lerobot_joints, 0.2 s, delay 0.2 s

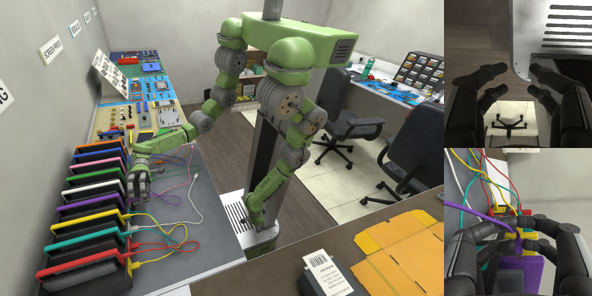R joints -18 11 29 49 111 -78 -67, 555 203 928, 10 99 -2, 2 2 100, 0, tips 18 -5 130, 18 4 130, -18 12 130, -18 -12 129. L joints 0 -56 43 48 164 59 -106, 18 198 462, -27 0 -96, 0 -100 0, 30, tips 18 23 147, 18 -23 147, -18 -23 147, -18 23 147. Torso joints 656. Base. Camera 457 675 1495, -29 -72 -63, -94 35 4
{"right_j1.pos": -18.4, "right_j2.pos": 11.4, "right_j3.pos": 28.8, "right_j4.pos": 49.4, "right_j5.pos": 110.8, "right_j6.pos": -77.8, "right_j7.pos": -67.3, "right_grip.pos": 0, "right_thumb_x.pos": 18.2, "right_thumb_y.pos": -5.4, "right_thumb_z.pos": 130.1, "right_index_x.pos": 18.4, "right_index_y.pos": 3.8, "right_index_z.pos": 130.2, "right_middle_x.pos": -18.4, "right_middle_y.pos": 12.4, "right_middle_z.pos": 129.8, "right_ring_x.pos": -18.4, "right_ring_y.pos": -11.9, "right_ring_z.pos": 129.4, "left_j1.pos": 0.0, "left_j2.pos": -55.7, "left_j3.pos": 42.8, "left_j4.pos": 47.9, "left_j5.pos": 164.2, "left_j6.pos": 58.9, "left_j7.pos": -105.6, "left_grip.pos": 24, "left_thumb_x.pos": 18.4, "left_thumb_y.pos": 23.2, "left_thumb_z.pos": 146.7, "left_index_x.pos": 18.4, "left_index_y.pos": -22.8, "left_index_z.pos": 146.8, "left_middle_x.pos": -18.4, "left_middle_y.pos": -22.8, "left_middle_z.pos": 146.8, "left_ring_x.pos": -18.4, "left_ring_y.pos": 23.0, "left_ring_z.pos": 146.6, "t1.pos": 655.9, "forward.pos": 0.0, "left.pos": 0.0, "turn_left.pos": 0.0}

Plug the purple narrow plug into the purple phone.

{"right_j1.pos": -18.2, "right_j2.pos": 12.7, "right_j3.pos": 27.9, "right_j4.pos": 48.4, "right_j5.pos": 111.7, "right_j6.pos": -78.1, "right_j7.pos": -68.5, "right_grip.pos": 0, "right_thumb_x.pos": 18.9, "right_thumb_y.pos": 11.7, "right_thumb_z.pos": 116.3, "right_index_x.pos": 18.4, "right_index_y.pos": -22.3, "right_index_z.pos": 108.2, "right_middle_x.pos": -18.4, "right_middle_y.pos": -12.7, "right_middle_z.pos": 110.9, "right_ring_x.pos": -18.4, "right_ring_y.pos": 13.0, "right_ring_z.pos": 111.5, "left_j1.pos": 0.0, "left_j2.pos": -55.7, "left_j3.pos": 42.8, "left_j4.pos": 47.9, "left_j5.pos": 164.2, "left_j6.pos": 58.9, "left_j7.pos": -105.6, "left_grip.pos": 24, "left_thumb_x.pos": 18.4, "left_thumb_y.pos": 23.3, "left_thumb_z.pos": 146.0, "left_index_x.pos": 18.4, "left_index_y.pos": -23.1, "left_index_z.pos": 146.9, "left_middle_x.pos": -18.4, "left_middle_y.pos": -23.1, "left_middle_z.pos": 146.9, "left_ring_x.pos": -18.4, "left_ring_y.pos": 22.9, "left_ring_z.pos": 147.1, "t1.pos": 655.9, "forward.pos": 0.1, "left.pos": -0.2, "turn_left.pos": 0.0}
